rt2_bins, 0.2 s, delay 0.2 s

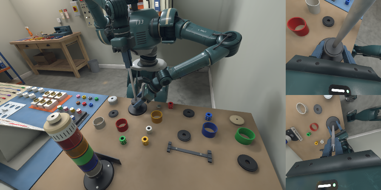R 389 103 274, 0 1 -100, -100 1 0, 11. L 389 103 51, 23 -71 -67, -95 -31 0, 55. Base. Camera 857 391 500, -71 -37 -60, -37 92 -13

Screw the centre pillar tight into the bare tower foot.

0 128 128 128 129 128 128 255 128 128 128 128 128 128 149 128 128 128
